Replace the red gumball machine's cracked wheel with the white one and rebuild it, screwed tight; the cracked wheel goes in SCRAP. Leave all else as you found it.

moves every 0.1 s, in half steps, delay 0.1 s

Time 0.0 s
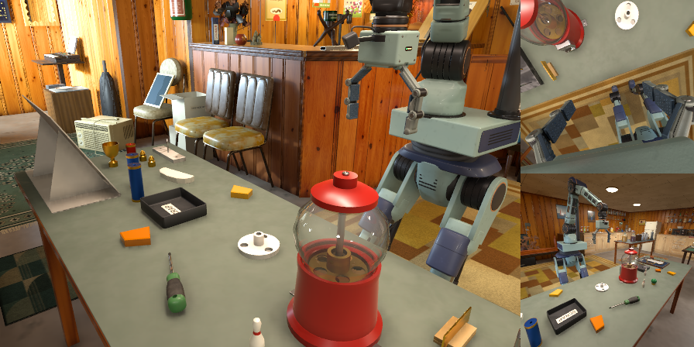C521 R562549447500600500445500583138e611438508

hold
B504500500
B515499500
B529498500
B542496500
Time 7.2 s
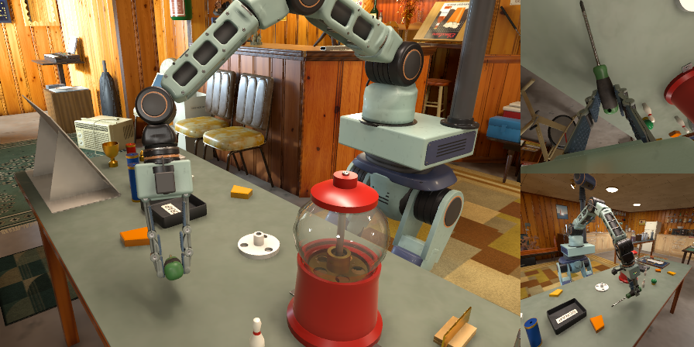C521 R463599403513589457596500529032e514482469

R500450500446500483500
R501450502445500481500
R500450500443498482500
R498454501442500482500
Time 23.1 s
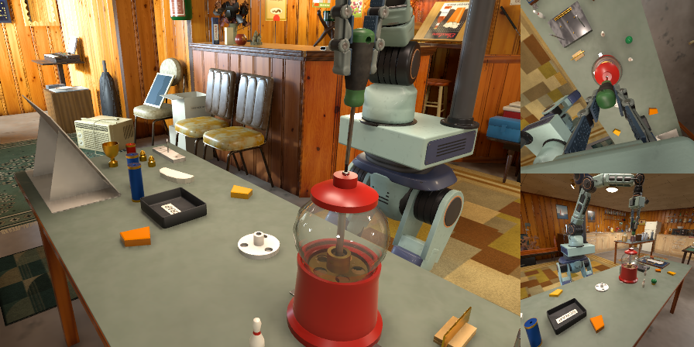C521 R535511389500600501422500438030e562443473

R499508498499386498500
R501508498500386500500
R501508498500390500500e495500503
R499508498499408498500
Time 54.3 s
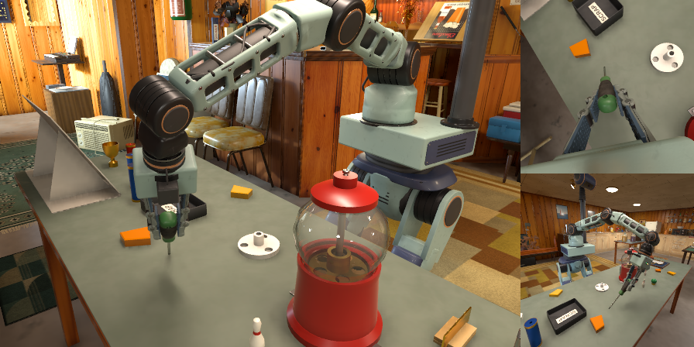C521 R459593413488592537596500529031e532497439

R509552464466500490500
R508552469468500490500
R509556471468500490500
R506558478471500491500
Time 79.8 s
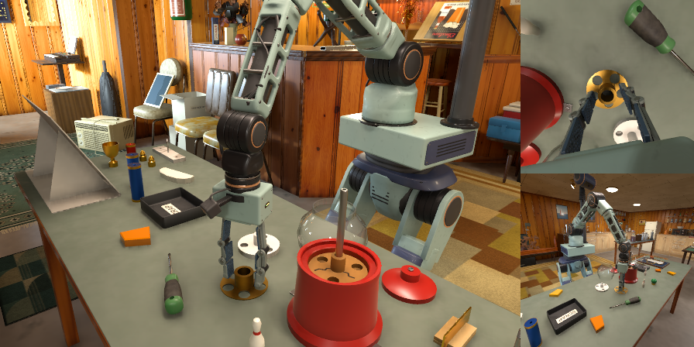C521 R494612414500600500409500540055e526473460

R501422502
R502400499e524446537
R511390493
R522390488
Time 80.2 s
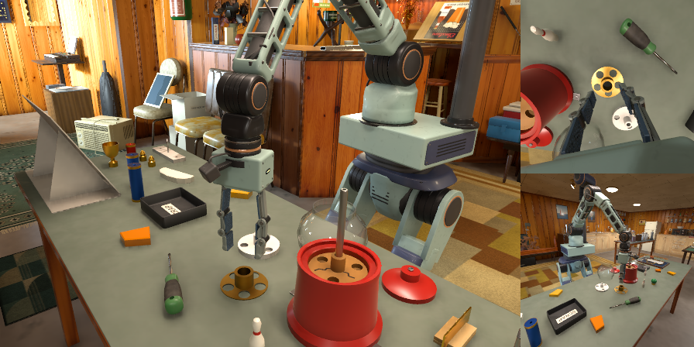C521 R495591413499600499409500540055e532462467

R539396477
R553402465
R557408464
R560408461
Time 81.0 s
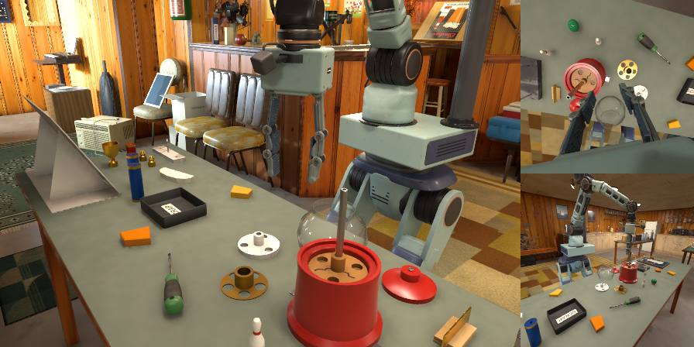C521 R520551398499600500408500540055e553446472

R575496453
R560528461
R539564475
R518590489
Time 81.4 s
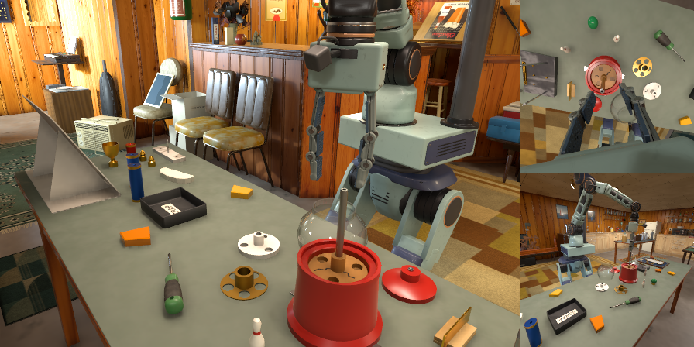C521 R534556390499600500409499540055e556448466

R505606497
R500610500
R498598501
R500578500
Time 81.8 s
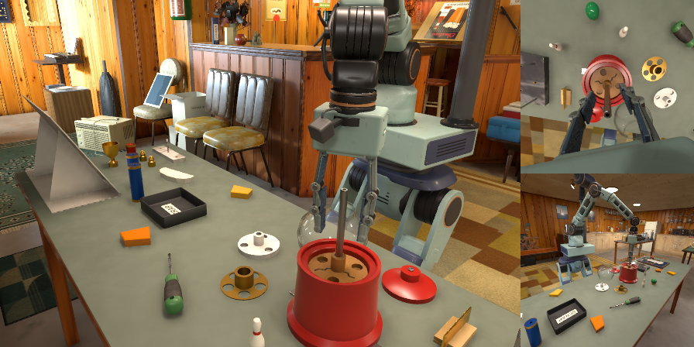C521 R535579390500600500408500540055e551455458

R500554500
R500536500
R500518500
hold
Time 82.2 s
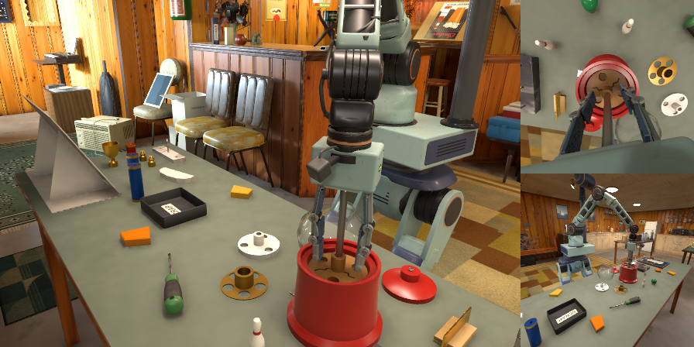C521 R535588390500600500409500540055e549459454

hold
hold
hold
R500500500500500500460
R500500500500500500460
R500500500500500500460
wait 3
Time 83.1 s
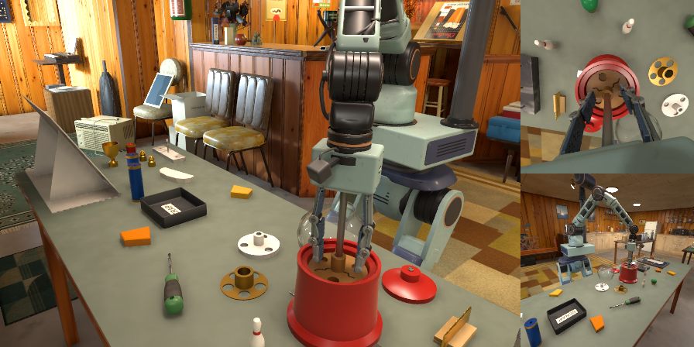C521 R535588390500600500409500540055e549459454

R500500500500500500460
R500500500500500500460
hold
hold
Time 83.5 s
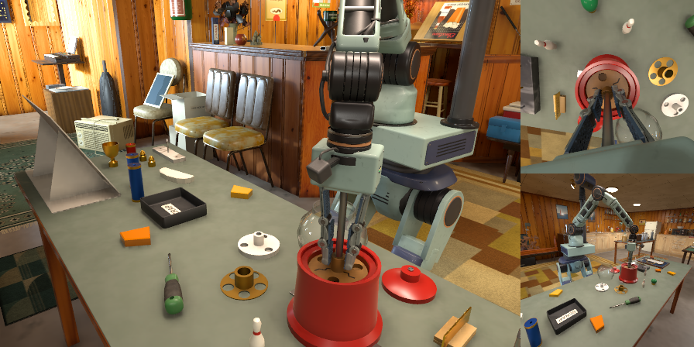C521 R535588390500600500409500540023e549459454

hold
hold
R500498500
R500486500
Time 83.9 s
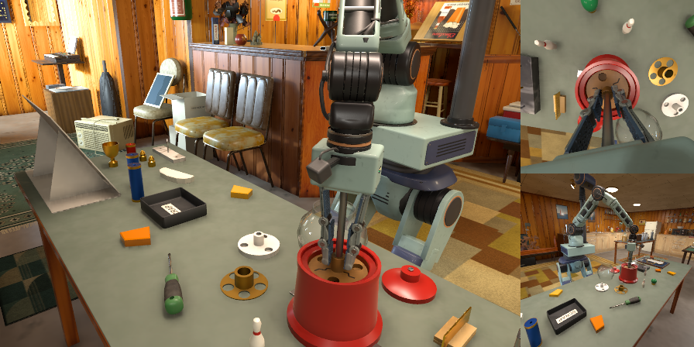C521 R535588390500600500409500540023e549459454

R501470502
R501450502
R500432500
R500408500
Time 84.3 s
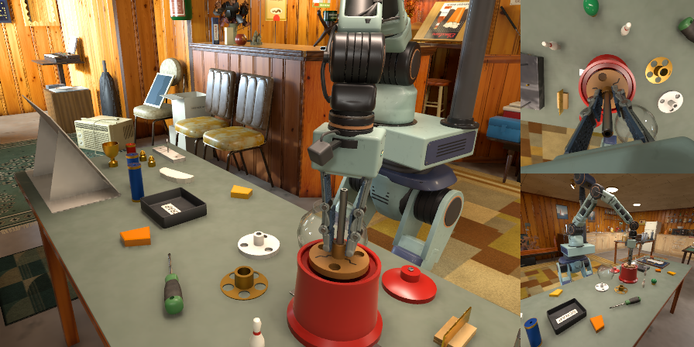C521 R535577390500600500408500540023e552455459

R500392500
R500388500
R500390500
R497398505
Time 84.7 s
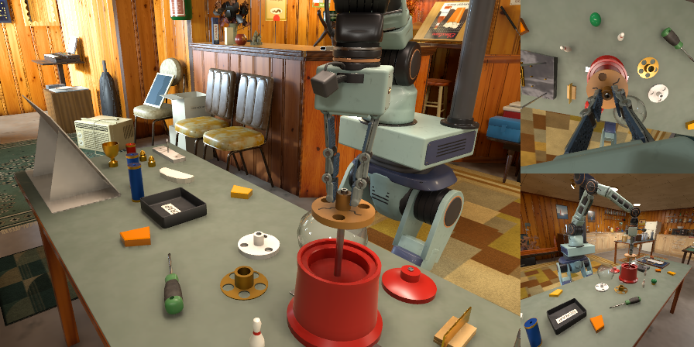C521 R535553390500600499408500540023e557447467

R490412511
R478446525
R465478538
R449510557
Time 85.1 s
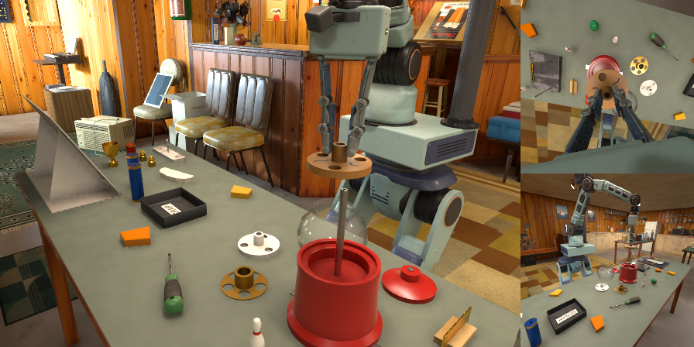C521 R530541395500600500408500540023e559443474

R438528572
R432538578
R430540579
R430540581
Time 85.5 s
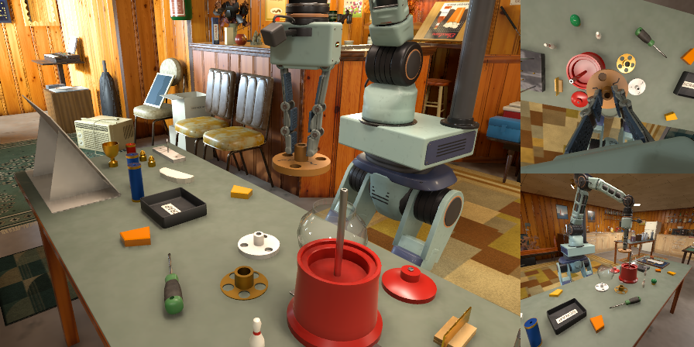C521 R515548411500600500408500540023e556442480

R430538581
R430540581
R430540581502500499500e467508523
R430540581
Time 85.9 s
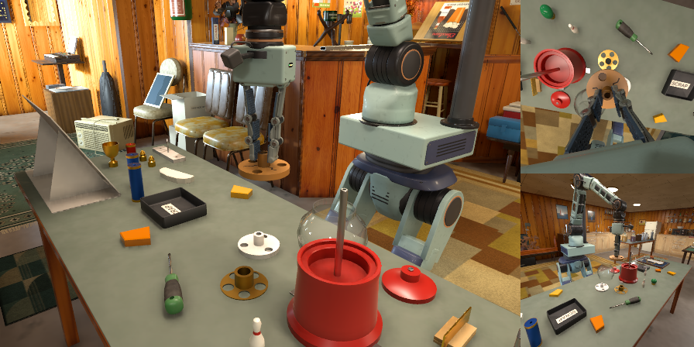C521 R500557429500600500408500540023e551443485

R430538581
R432538578
R430538579
R428538581
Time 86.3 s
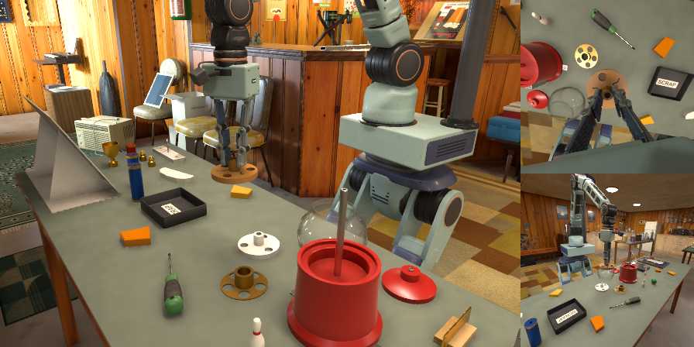C521 R484566446501600500408501540023e542446490

R430538581
R432540580
R430540579
R430540581
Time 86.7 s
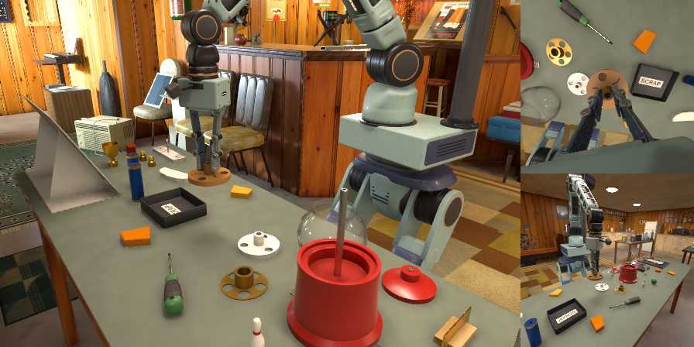C521 R468575464501600500408501540023e531452495

R432538580
R430538581
R432538578
R435536575
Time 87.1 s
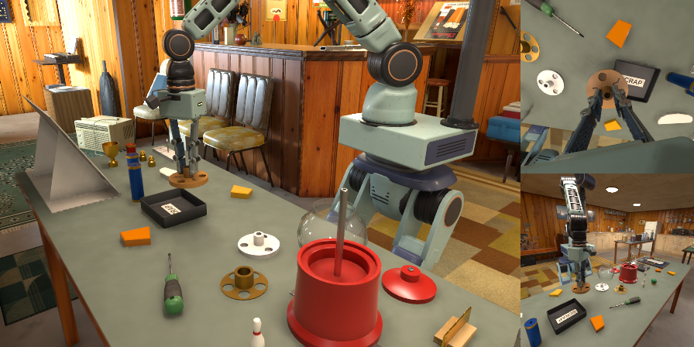C521 R453583481501600500408501540023e520461502

R442532569
R456526551
R470518535
R486506516
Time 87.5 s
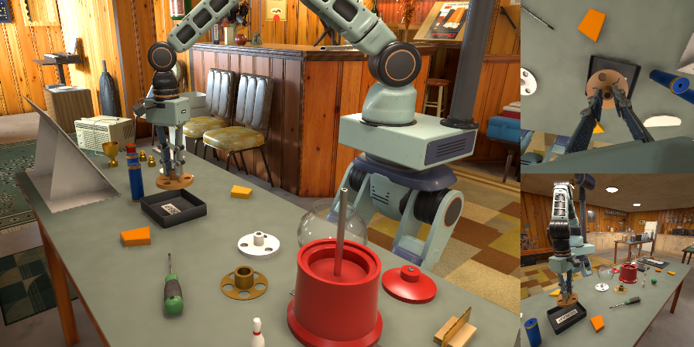C521 R443590493501600500408501540023e513469507

R495500503
hold
hold
R499522498
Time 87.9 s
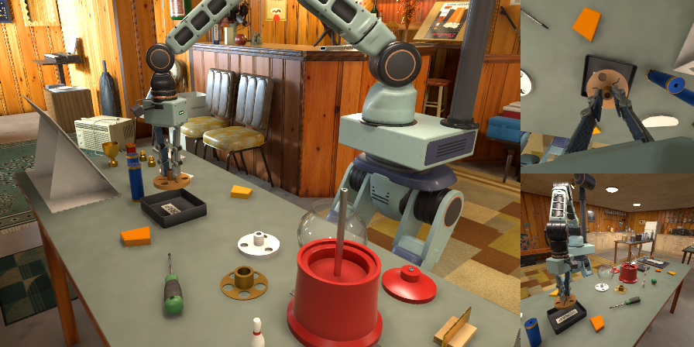C521 R442590494500600500409500540023e513469507

R497546497
R495568497
R498574499
R500564500
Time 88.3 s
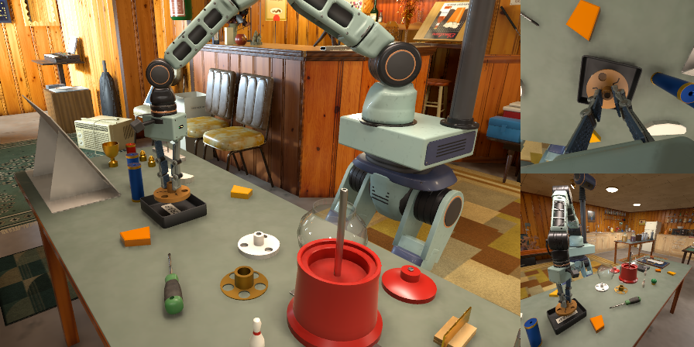C521 R441603493501600500409501540023e508477506

R500542500
R500526500
R500520500
R500510500
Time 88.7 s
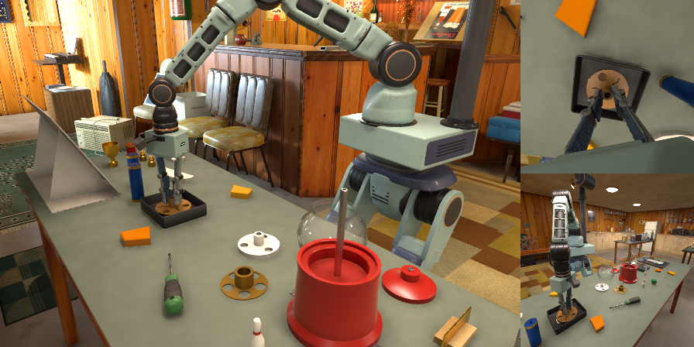C521 R441610493500600500409500541023e505481506

hold
hold
R500504500500498500529
hold
hold
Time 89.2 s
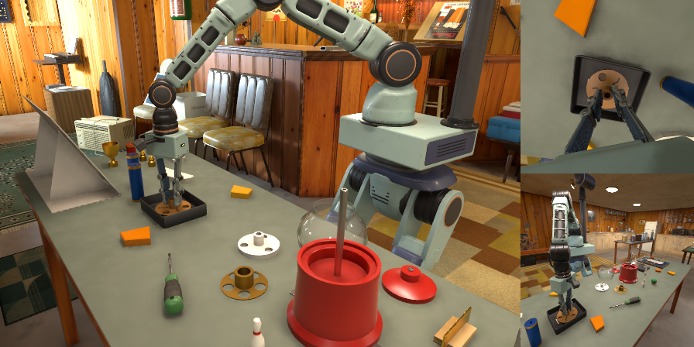C521 R441611493500600500408500540029e505481506

hold
hold
hold
R502490499
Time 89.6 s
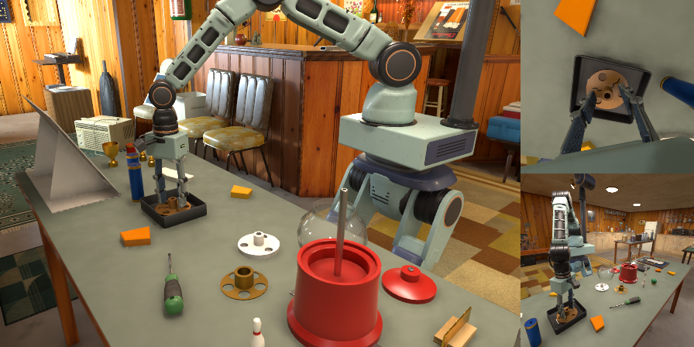C521 R441611493500600500408500540052e505481506

R504470499
R512454491
R527446478
R548456462
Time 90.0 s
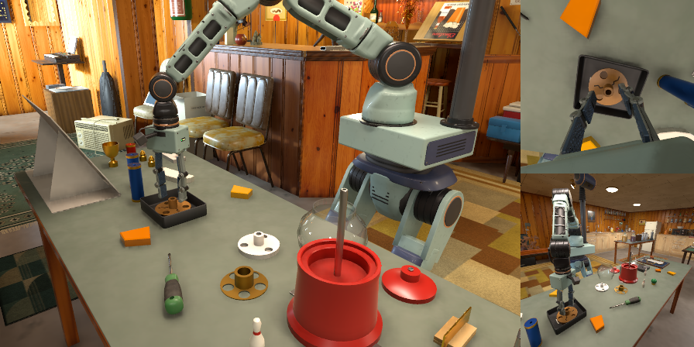C521 R443604492500600500408500540052e509474505

R569474447
R581488437
R584492434
R588492433
